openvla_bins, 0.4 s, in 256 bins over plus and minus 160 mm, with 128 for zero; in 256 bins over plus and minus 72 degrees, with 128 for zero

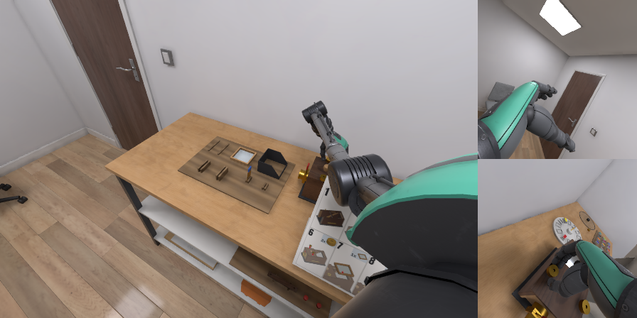R 355 -1 788, 0 76 65, 97 15 -17, 28, tips 15 25 124, 24 69 125, 6 68 125, -10 40 66, -22 39 59. L -586 -23 1, 27 -52 81, 84 53 6, 96, tips 15 12 123, 21 -106 124, 4 -106 125, -13 -107 122, -28 -104 102. Base. Head -30 41. Camera 667, 0 -75 -66

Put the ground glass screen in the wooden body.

119 102 111 129 121 122 38 128 132 127 127 125 128 128 125 128 128 128 128 128 128 128 128 128 128 128 128 128 255 128 128 128 128 128 128 128 128 128 128 128 128 128 128 128 128 128 128 128 128
